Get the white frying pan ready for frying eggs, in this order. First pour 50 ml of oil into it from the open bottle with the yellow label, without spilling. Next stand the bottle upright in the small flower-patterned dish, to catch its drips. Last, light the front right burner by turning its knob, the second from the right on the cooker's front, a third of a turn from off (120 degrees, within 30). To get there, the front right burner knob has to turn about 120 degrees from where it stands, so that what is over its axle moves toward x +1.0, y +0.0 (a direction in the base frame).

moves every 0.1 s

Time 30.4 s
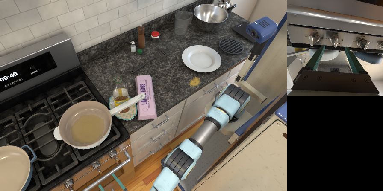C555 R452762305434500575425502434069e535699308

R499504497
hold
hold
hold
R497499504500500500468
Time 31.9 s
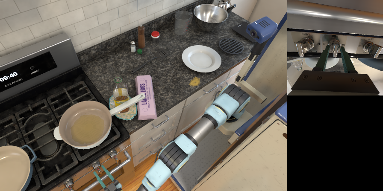C555 R440762319433500575425500433037e529698314

R500499501
hold
hold
R500499500500500500464
hold
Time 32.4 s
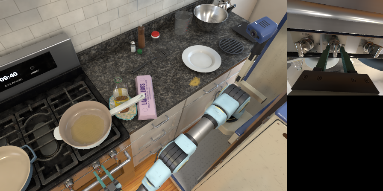C555 R440762319433500575425501433035e529698314

hold
hold
hold
hold
R501499501501499499500
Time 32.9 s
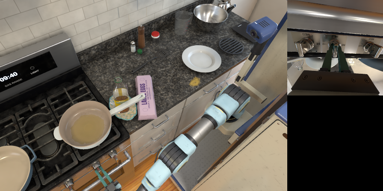C555 R440762319434500575425500434016e529699314

R501499501504499495500
R501499501508498491500e497496502
R501499501513498486500
R501499501517498482500
R501499501520498479500
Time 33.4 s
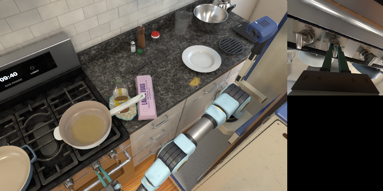C555 R440762319435501576428530438016e528699315

R501499501523498476500
R501499501524498475500
R501500501523498474500
R501500501523498474500e498495501
R501500501523499474500
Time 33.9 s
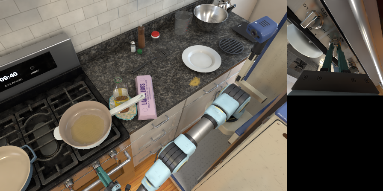C555 R440762318434500575451577458015e529699315

R501500502522499474500
R500500501521499474500
R501500502522499474500
R501500501522499474500
R501500502521499473500e497491502
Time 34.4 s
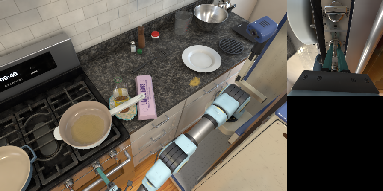C555 R440762318434500575494600495013e529698314

R501500502521499473500
R501499502520499475500
R501499502517499478500
R501499502514499482500
R501499502510499487500
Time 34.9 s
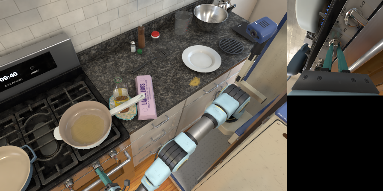C555 R440763318434506575538589526013e528695315

R500499502506498493500
hold
hold
R500499501500500500500
hold
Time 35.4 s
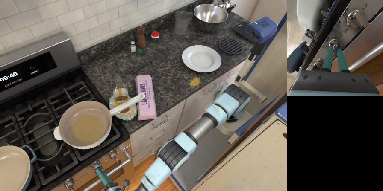C555 R440763318434507575541587528013e528695315

hold
hold
R500499501500500500531
hold
hold
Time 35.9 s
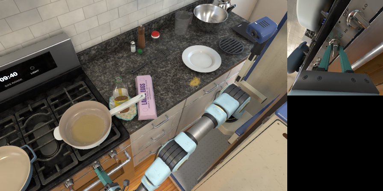C555 R440763319434506575541587528030e528695315

R501499500
hold
hold
hold
R503498498
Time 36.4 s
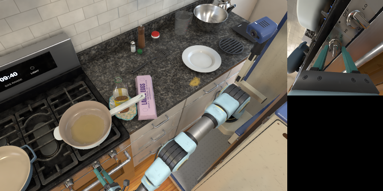C555 R440763318434506575541587528044e528695315

R507498495501499500500
R513496489
R519495483
R526494478e508493492
R529494474e506495493
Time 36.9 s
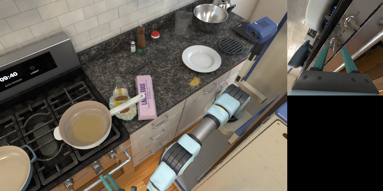C555 R451761309433506574541586530044e532692311

R527493475e509497491
R524494478e511498489
R518496484e508499493
R512498491e503500498
R506498496
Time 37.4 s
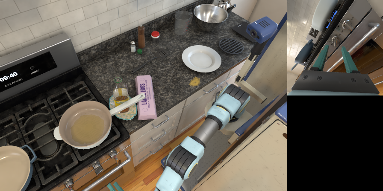C555 R461759300434506574541586530044e536691307

hold
hold
hold
hold
hold
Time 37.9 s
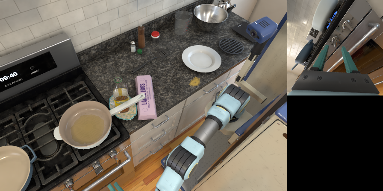C555 R461758300434506574541586530044e536691307

R500500501
hold
hold
hold
hold
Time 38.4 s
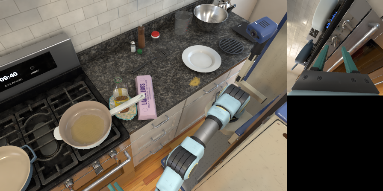C555 R461759300434506575541586530044e536691307

hold
hold
R500499501
hold
hold
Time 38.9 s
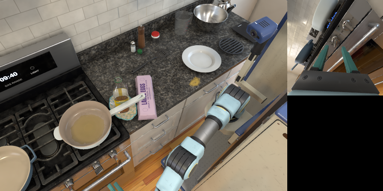C555 R460759300434506575541586530044e536691307

hold
hold
hold
hold
hold
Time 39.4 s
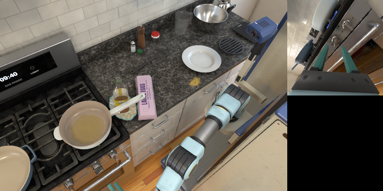C555 R460759300434506575541586530044e536691307

done
